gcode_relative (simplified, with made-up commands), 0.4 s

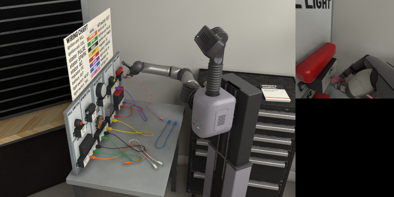R 218 -733 237, 48 -41 -78, -65 -76 -1, 1, tips 12 30 104, 13 49 105, 6 38 53, -8 36 47. Base. Camera 836 1044 1122, -35 -80 -49, -91 40 -1

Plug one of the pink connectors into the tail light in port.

G91 G1 X6.5 Y-2.4 Z-1.1 A-0.2 B0.1 C-3.8 S0.0
